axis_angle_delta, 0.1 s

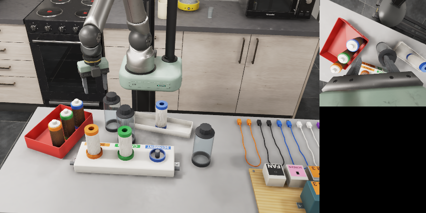R 450 -138 204, 0 0 -100, -46 89 0, 66. Base. Camera 1514 161 911, -81 -3 -59, -5 100 2

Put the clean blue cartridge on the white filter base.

position: -0.2 5.2 0.1; rotation: 0.00 0.00 1.00 1.5
